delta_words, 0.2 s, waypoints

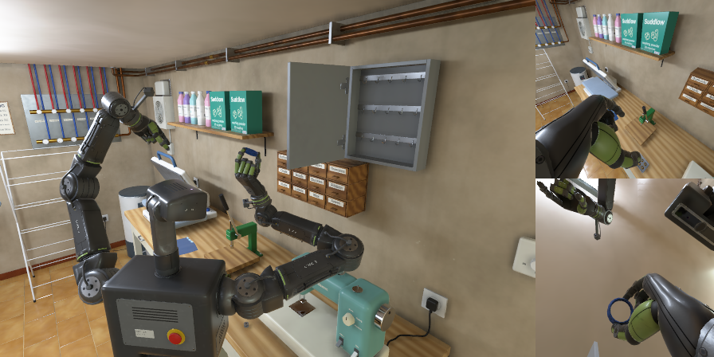R -60 188 964, 18 -93 33, -73 -35 -59, 29, tips 15 16 124, 15 74 125, 7 45 63, -10 43 56, -22 42 51. L -370 171 1069, 56 81 19, 26 4 -96, 46, tips 15 -5 124, 15 -89 125, 6 -43 74, -10 -40 66, -22 -39 60. Camera 898, 0 27 96, 100 1 0

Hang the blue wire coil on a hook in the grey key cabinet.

R right 52 up 11 near 13 tipnear 2 ccw 4 tipleft 10 close 15t501524495i503478495m500500500r500500501l501500501 L right 1 tipaway 0 close 1t500501500i500500500m500500500r500500500l500500500
